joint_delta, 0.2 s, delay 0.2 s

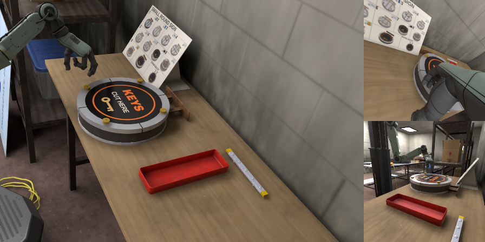R joints -16 2 117 -32 -97 51, 538 34 119, 0 1 -100, 71 -71 0, 76, tips 20 4 149, 30 97 150, 8 100 150, -13 48 80. Torso joints 708. Base. Camera -54 -1223 908, 57 57 -59, 78 -61 16

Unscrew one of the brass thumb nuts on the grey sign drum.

R573526477432397635470t500517500i500488500m500485500r500500500
